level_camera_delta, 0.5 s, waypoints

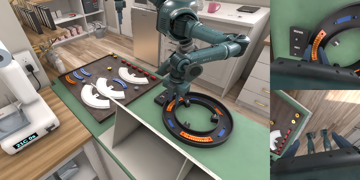R -118 325 1148, 0 100 0, -4 0 100, 110. L 157 528 527, -1 100 0, 71 0 -70, 25. Base. Camera 559, -3 65 76, 100 5 0

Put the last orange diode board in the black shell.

R500500500 L413457528501466500500 B500500500
